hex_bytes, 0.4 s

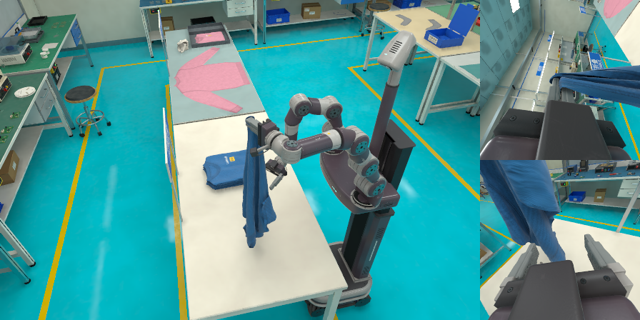R 66 1210 1204, -64 32 -70, -73 0 68, 93. L 6 731 1044, -59 0 81, 0 100 0, 7. Base. Camera 1536, -3 66 75, 100 4 0

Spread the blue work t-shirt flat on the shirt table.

9856DC81160A80689A0267027FA87B81864B7F7EF6800800800
